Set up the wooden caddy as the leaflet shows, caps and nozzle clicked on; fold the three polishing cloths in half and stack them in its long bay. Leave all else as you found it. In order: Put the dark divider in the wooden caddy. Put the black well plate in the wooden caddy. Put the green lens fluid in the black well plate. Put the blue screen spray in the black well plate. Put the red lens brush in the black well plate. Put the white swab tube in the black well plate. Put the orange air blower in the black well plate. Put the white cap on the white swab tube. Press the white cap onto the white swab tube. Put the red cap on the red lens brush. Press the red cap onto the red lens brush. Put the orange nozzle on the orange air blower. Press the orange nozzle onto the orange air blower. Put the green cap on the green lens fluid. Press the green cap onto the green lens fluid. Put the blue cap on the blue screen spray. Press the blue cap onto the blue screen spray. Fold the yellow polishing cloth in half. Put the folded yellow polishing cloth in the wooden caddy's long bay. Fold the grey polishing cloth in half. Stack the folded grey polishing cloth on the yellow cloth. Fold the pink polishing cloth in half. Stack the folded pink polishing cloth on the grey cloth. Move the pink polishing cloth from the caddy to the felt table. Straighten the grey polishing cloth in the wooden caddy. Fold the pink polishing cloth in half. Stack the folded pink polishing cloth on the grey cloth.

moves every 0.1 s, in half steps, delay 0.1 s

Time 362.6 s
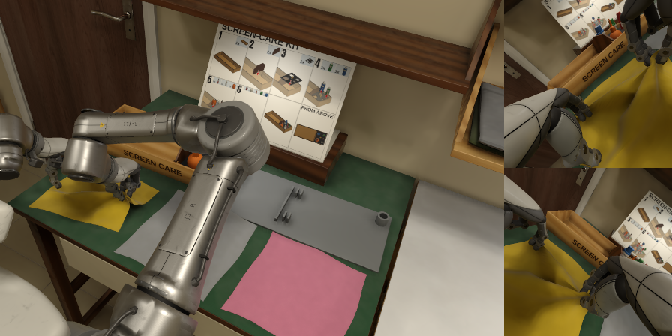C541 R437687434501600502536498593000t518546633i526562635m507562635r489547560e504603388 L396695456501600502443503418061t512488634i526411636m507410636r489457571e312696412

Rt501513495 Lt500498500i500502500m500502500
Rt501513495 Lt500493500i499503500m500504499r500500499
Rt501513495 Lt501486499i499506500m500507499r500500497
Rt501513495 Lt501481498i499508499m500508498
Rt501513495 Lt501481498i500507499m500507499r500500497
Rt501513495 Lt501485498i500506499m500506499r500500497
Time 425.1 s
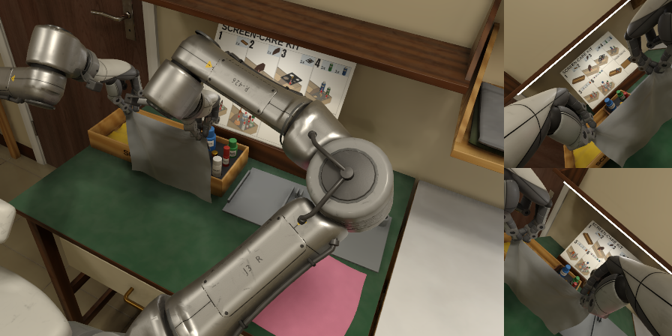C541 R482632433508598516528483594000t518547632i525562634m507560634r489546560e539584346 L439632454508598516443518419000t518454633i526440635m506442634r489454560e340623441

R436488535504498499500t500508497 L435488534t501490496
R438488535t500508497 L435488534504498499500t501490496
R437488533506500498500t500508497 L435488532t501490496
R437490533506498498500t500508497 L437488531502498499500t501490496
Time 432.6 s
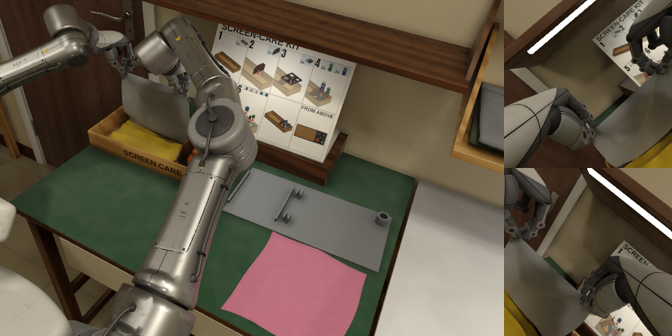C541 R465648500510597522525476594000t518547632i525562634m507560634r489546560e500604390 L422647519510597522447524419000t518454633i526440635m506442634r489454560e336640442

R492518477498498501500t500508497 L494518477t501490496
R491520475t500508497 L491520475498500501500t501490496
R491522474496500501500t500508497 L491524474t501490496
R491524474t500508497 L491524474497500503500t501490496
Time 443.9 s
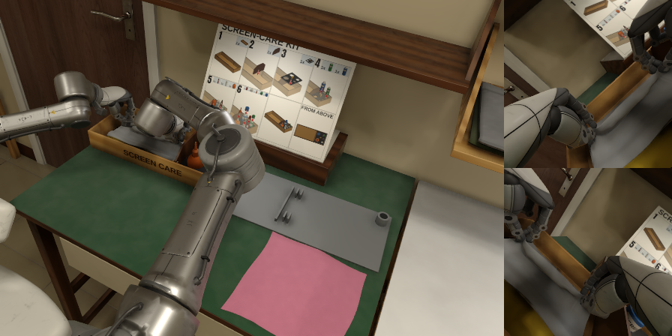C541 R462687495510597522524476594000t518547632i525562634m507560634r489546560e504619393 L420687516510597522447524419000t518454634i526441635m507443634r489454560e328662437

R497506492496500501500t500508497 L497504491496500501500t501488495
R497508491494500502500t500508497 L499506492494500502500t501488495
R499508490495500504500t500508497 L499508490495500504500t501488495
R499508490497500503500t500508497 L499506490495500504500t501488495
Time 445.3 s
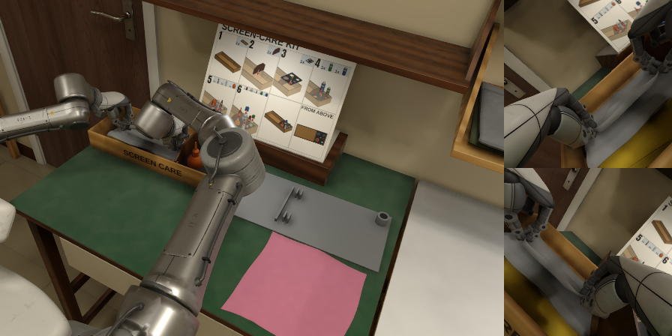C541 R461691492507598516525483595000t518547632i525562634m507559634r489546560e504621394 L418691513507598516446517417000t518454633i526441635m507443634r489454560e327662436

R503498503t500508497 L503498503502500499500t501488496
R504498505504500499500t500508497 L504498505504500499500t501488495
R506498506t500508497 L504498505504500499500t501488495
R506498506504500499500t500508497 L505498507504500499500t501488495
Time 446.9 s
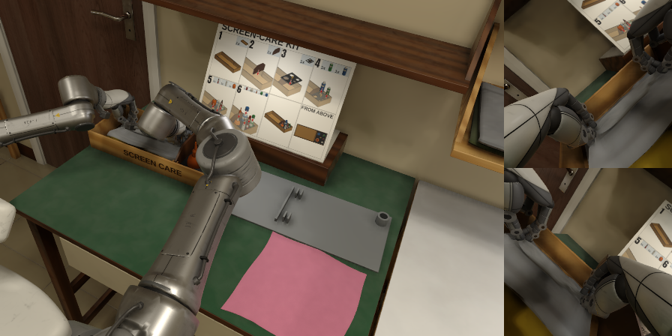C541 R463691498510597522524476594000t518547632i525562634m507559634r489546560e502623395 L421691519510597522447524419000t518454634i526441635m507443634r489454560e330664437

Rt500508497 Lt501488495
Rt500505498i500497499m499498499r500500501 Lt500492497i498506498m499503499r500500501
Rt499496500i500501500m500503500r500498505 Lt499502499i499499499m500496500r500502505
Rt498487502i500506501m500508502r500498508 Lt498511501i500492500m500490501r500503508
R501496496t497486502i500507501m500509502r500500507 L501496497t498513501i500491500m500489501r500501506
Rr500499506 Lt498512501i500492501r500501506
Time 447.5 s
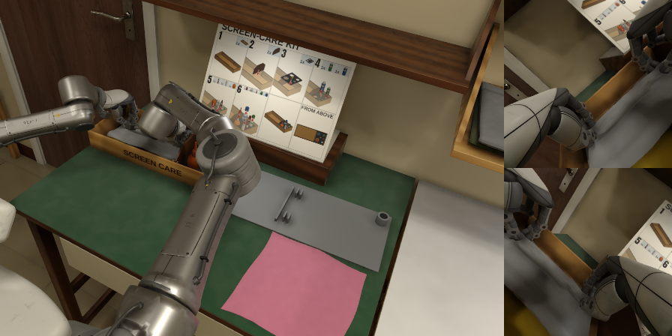C541 R463691498510597522524476594013t516537634i525567635m507566635r489545568e502622395 L421691518510597522447524419010t516462634i526435635m507436635r489456567e330664437

Lt499505500m500493501
Li500499500m500494501
Lm501495501r500500501
hold
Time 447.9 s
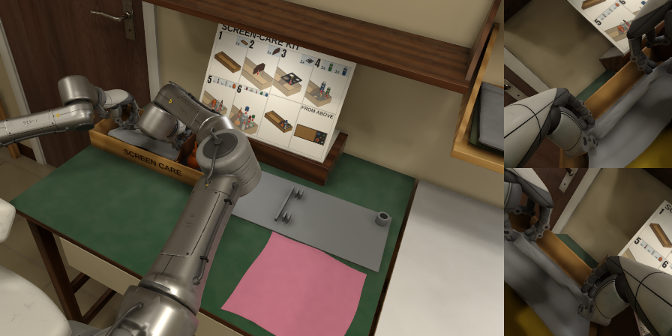C541 R463691498510597522524476594020t516533634i525569635m506569636r489544571e502622395 L421691519510597522447524419020t516467634i525431635m507430635r489457571e330664437

hold
L501496496
R501496496
Lm500502500
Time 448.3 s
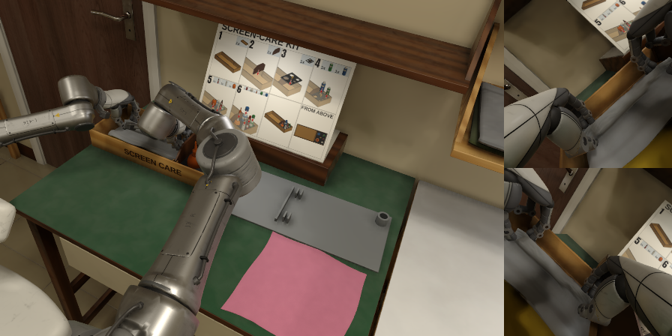C541 R463691498510597522524476594020t516533634i525569635m506569636r489543571e502622395 L421691518510597522447524419021t516467634i525431635m507428636r489457571e330664437

R501496496 L501496496
R501496496 Lm499503499
L499496496
hold
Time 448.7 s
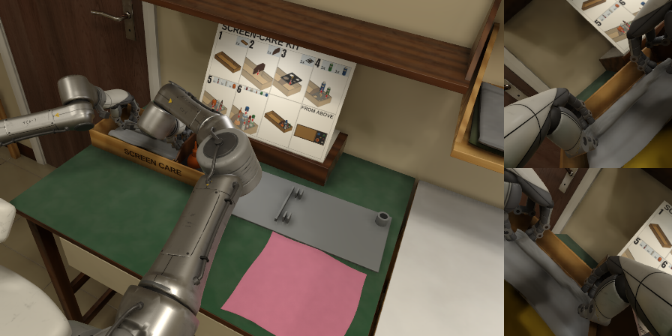C541 R463690498510597522524476594020t516533634i525569635m506569636r489543571e503622395 L421690518510597522447524419020t516467634i525431635m507431635r489457571e329664437

L501496497
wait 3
R501492496 L499492496
R500488494 L498488494
R500482494 L499482492
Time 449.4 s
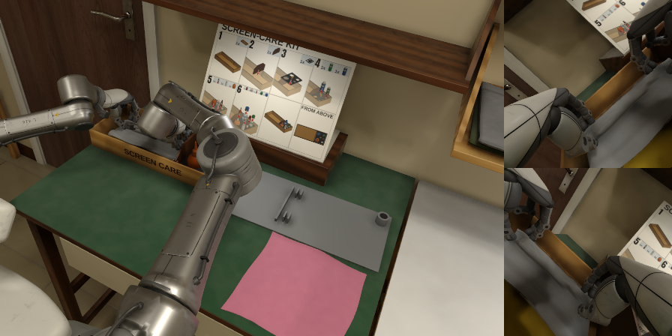C541 R463690497510597522524476594020t516533634i525569635m506569636r489543571e503621394 L420690518510597522447524419020t516467634i525431635m506431635r489457571e329664437

R499478492 L499478492
R499474492 L499472490
R499470492498500501500 L499468490498500501500
R499466490 L498466488
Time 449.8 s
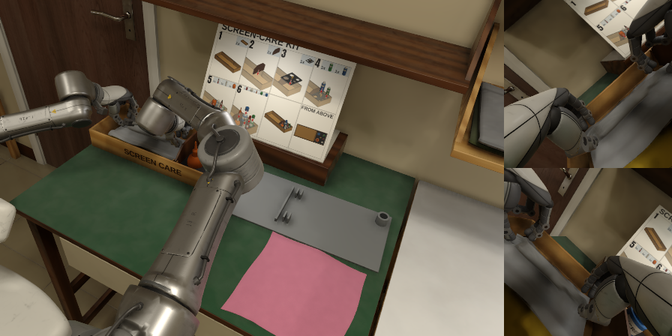C541 R463685496510597522524476594020t516533634i525569635m506569636r489543571e503618393 L420685516510597522447524419020t516467634i525431635m506431635r489457571e328661437

R499464490498500501500 L497464486496500501500
R498468488496500501500 L497466486
R499470490 L498468488499500503500
R497476492499500503500 L499476492499500503500
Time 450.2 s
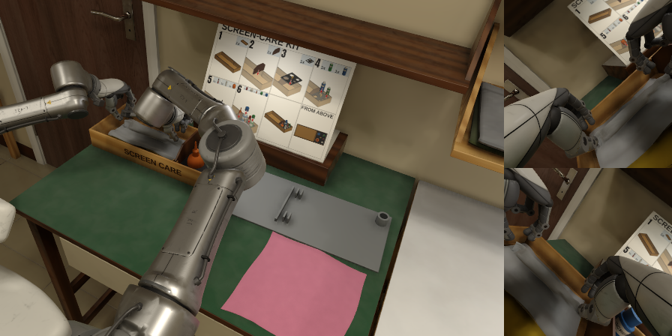C541 R462679494509598520524479595020t516533634i525569635m506569636r489543571e504615392 L419679514509598520446522418020t516467634i525431635m506431635r489457571e328657438

R500482494 L500482494498500501500e503486503
Le503490503
hold
hold
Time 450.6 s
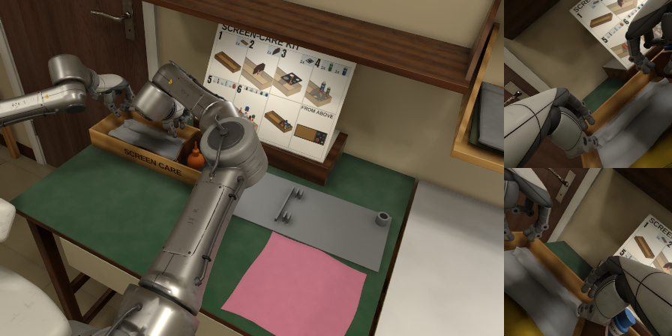C541 R462676494509598520525479595020t516533634i525569635m506569636r489543571e505614392 L419676513509598519446521418020t516467634i525431635m506431635r489457571e328655438

hold
R502504499502502499500 L502502499502500499500
R503510503504502499500 L503510503504500499500
R505518507506500498500 L505518507506502498500
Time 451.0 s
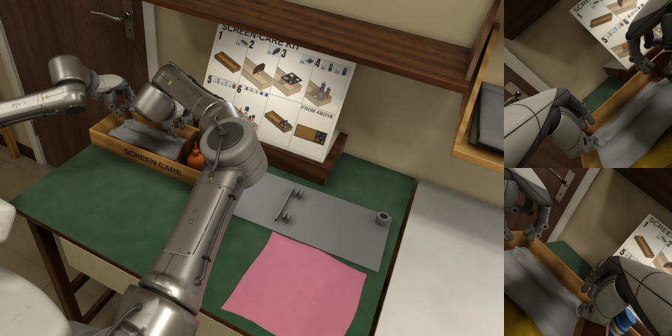C541 R462677495509597520525478594020t516533634i525569635m506569636r489543571e504614392 L419677514509598520446522418020t516467634i525431635m506431635r489457571e328656438

R507522508508500497500 L507522508508502497500
R506524506509502495500 L507524508509502497500
R506524504509502495500 L507526508509502497500
R503524503 L504524505
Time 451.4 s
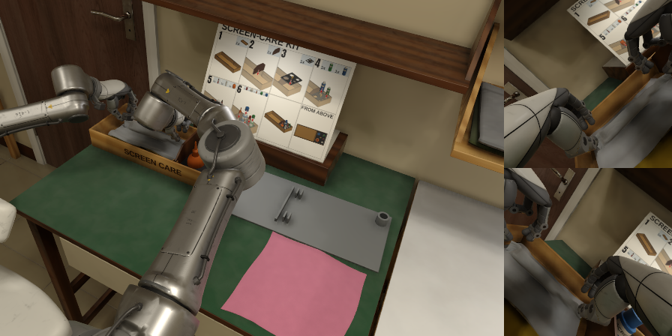C541 R464683497512596526525472593020t516533634i525569635m506569636r489544571e503617393 L421682517512596526446528421020t516467634i525431635m506431635r489457571e328661437

R503524501 L502524499
R503524497 L503522497
R501522496 L501520496
R500518494497500503500 L498516494498500501500
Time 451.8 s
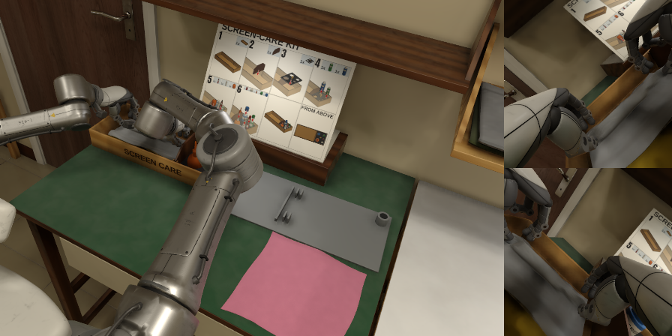C541 R464688497512596526525471592020t516533634i525569635m506569636r489544571e503619394 L421688517512596526446528421020t516467634i525431635m506431635r489457571e328664436

R498512494493500505500 L498512494492500503500
R499506492489500506500 L499506492489498504500
R499504490486500507500 L499502490486500507500
R498502488486500507500 L496502489484500508500
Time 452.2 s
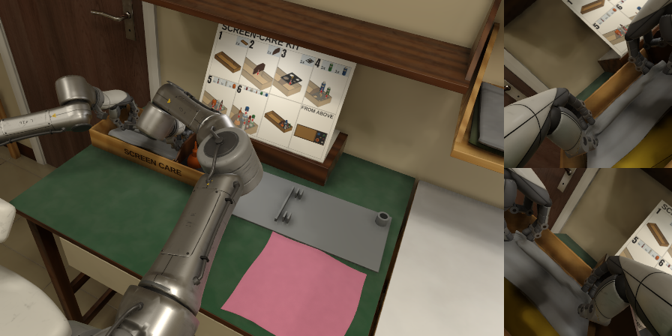C541 R463690496509597520526478594020t516533634i525569635m506569636r489543571e503621394 L420690516510597521446523419020t516467634i525431635m506431635r489457571e328664437

R496502489486500507500 L496502489484500508500
R496502489483500506500 L496502489484500508500
R496500489484500508500 L498500488486500507500
R496500489486500507500 L499498490487500507500
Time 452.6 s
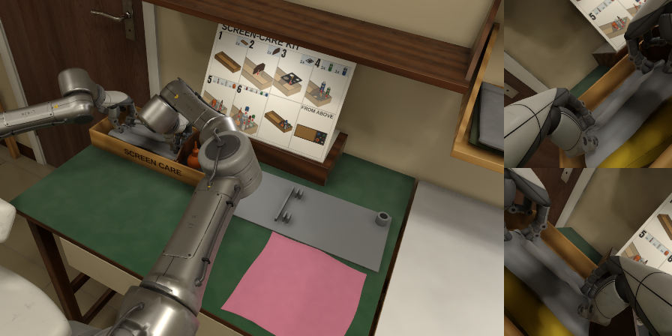C541 R462691493504600508527492596020t516533634i525569635m506569636r489544571e503624395 L419691513504600508444508417020t516467634i525431635m506431635r489457571e331659438

R499500490489500506500 L499500490487500507500
R499500492491500505500 L499498492491500505500
R500498494492500503500 L500498494492500503500
R501498496496500501500 L499498496
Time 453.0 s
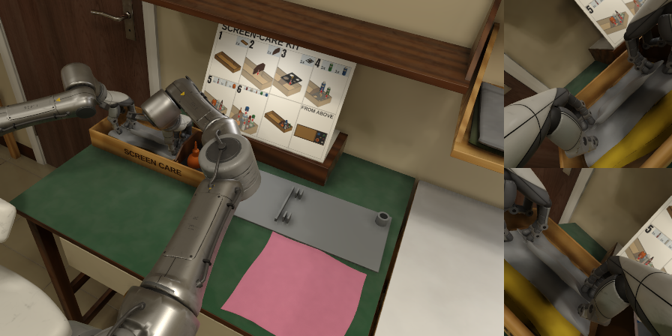C541 R461692492500600500527500596020t516533634i525569635m506569636r489544571e503626395 L418692512500600500444500417020t516467634i525431635m506431635r489457571e332658439

hold
hold
hold
L501500497
R501500496 L501502497
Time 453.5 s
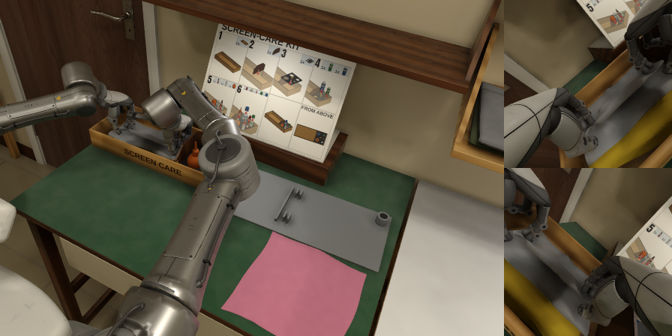C541 R461692492500600500527500596020t516533634i525569635m506569636r489543571e503626395 L418692512500600500444500417020t516467634i525431635m506431635r489457571e333657439

R501502496498500501500 L501504497499500503500
R501504496496500501500 L501504497497500503500
R501504497
L501502497498500501500m501500501
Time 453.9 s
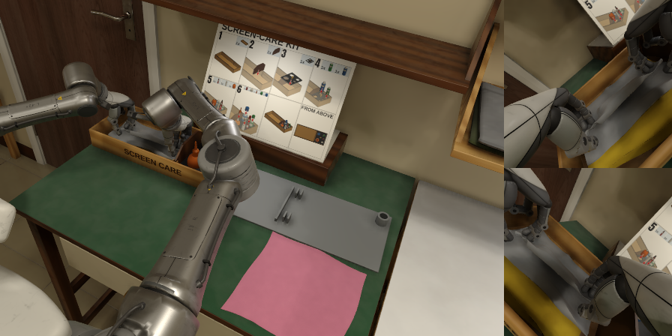C541 R461692492500600498527502596020t516533634i525569635m506569636r489544571e503626395 L418693511499600498444498417019t516467634i525431635m506432635r489457571e333658440

hold
Rm501500500 Lm501499501
hold
Ri501499500
Rt500498500i501501500m500501500 Lt500502500i500498500m500496501
Ri501502500m500502500 Lm500495501
Rt500498500i500503500m500503500 L499500498
Lt500501500m500495502
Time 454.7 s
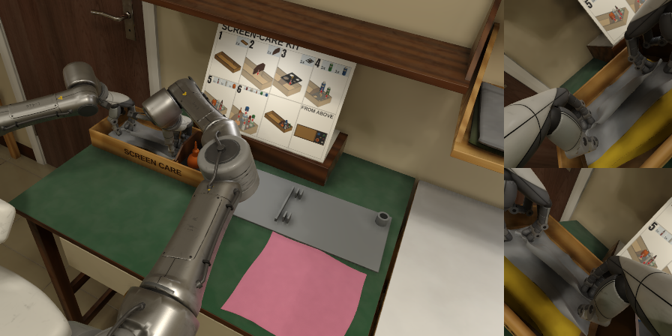C541 R461692492500600498527502596023t515531634i526570635m507570635r489544571e502627395 L418693511499600498444498417023t515469634i525430635m507430635r489457571e334657440

Rt500499500i500503500m500503501 Lt500502500i500498500m500494502
Rt500497500i500504500m499505501 Lt500503500i500497500m500493502
Ri500504500 Lm500492501
Ri499504500m500505501
R501498497t500498500i499503500m500504500 Lt500501500i500499500m500494501
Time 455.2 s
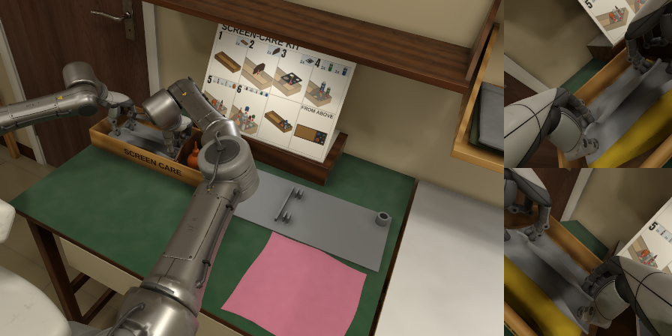C541 R461693492499600498527502596030t515528634i526574635m506574635r489544571e502627395 L418693511499600498444498417029t515472634i525427635m507425635r489457571e334657440

Rt500497500i500504500m500505500 Lt500502500i500497500m500493501
hold
Rm500502500 Li500498500
Rt500497500i500504500 Lt500502500i500498500m499495501
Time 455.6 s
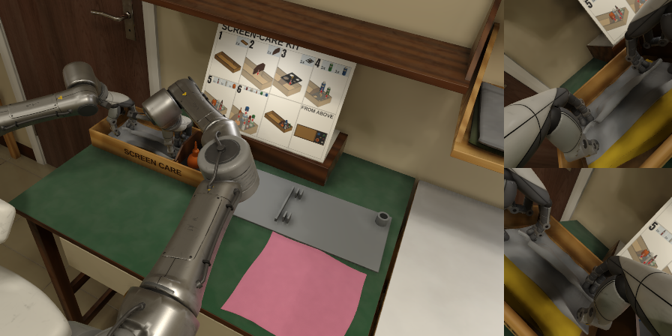C541 R461693492499600498527502596036t515526634i526578635m506579635r489544571e503627395 L418693512499600498444498417034t515473634i525424635m507422635r489457571e334657440

Lt499503500i500498500m499495501
Rt500497500i500504501
Rt499497500m500502500 Lt499504500i500497500m500493501
Ri500500501 Li500497500
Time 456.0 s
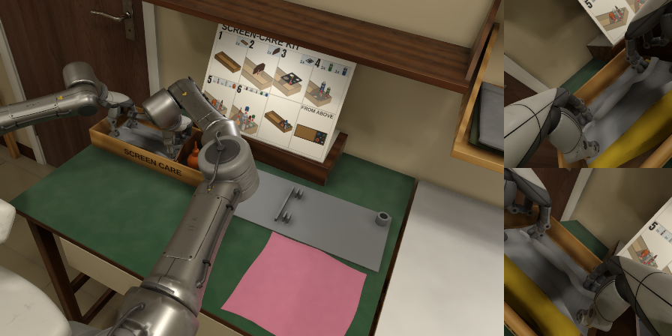C541 R461693492499600498527502596041t514523634i526582636m506579635r489544571e503627395 L418693511499600498444498417040t514477634i525422635m506418636r489457571e334657440

Ri500499500
Rt500498500i500500499 Lt500502500i500497500m501497501
Rt500497500i500502499m500502500 Lt500503500i500496500m501496500
hold
Li500497500m500497500
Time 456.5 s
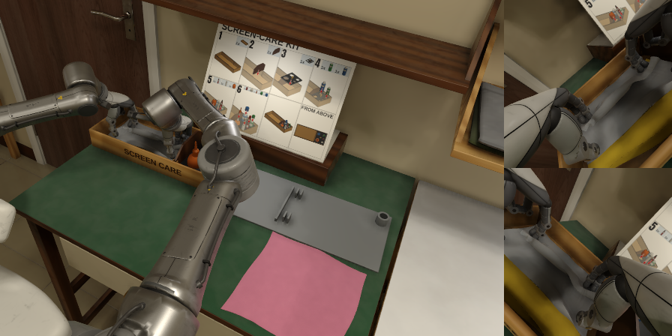C541 R461693492499600498527502596045t514520634i525582635m507582635r489543571e503627395 L418693512499600498444498417047t514480634i525418635m507415635r489457571e334657440

Li500499500
L501498497m500499501
Lm500500501
Lt500498500m500499500
Lt500492499i500503500m500503499r500500499
L501498497t501487498i500506499m500506498r500500497
R501494497 L501494497t501488498i500507499m500507499
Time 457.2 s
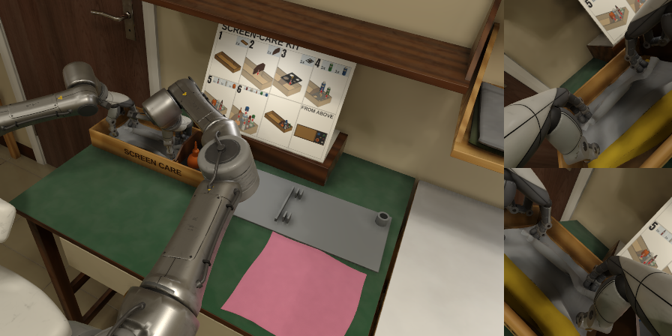C541 R461693492499600498527502596047t513519634i525583635m507582635r489544571e503627395 L418693512499600498444498417040t515474633i525419635m507417635r489457570e334657440

R501490497 L501488497t500494499r500500497
R501484497 L502482499t499500500i500502500r500500497
R502478499t500502500i500499500m500499500 L502478499502500499500t499500500i500502500m500502500r500500497
R502476499t501506500i500496500m500495500 L502474499t500494499i499504500m500504500r500500497e506484504
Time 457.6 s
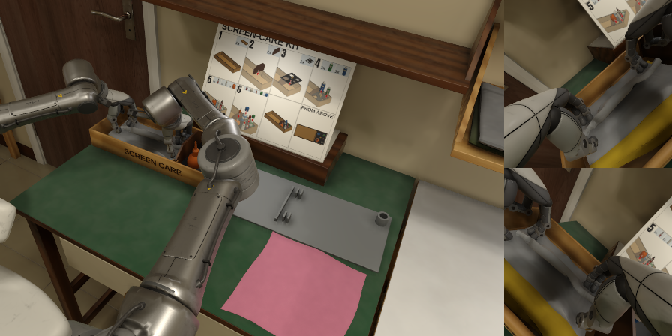C541 R461690492499600498527502596047t513519634i525583635m507582635r489544571e502625395 L418690512499600498444498417030t515469633i525424634m507422634r489457566e334656440

R502474499502500499500 L502474499502500499500t499503502i500500501m500501501r500500506
R503474501t501505500i500496500m500495500 L503472501502500499500i500501501m500503501
R503474501504500499500t501504500i500496500m500495500 L502474499502500499500t499501500m500501500r500500505
R502480499 L502480499502500499500t500502500i501500500m500500501
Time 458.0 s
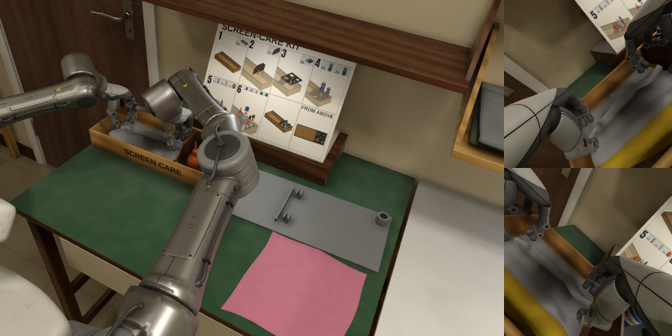C541 R462685493500600499527501596035t515526634i525577635m507576635r489544571e502623395 L419685512500600499444499417029t515471634i525426635m507426635r489457571e334653440

R502486499i500496500 L502486499i500501500m500501500
Rt500504499i500499500m500498499
Rt500500501m501500500
Rt499500500
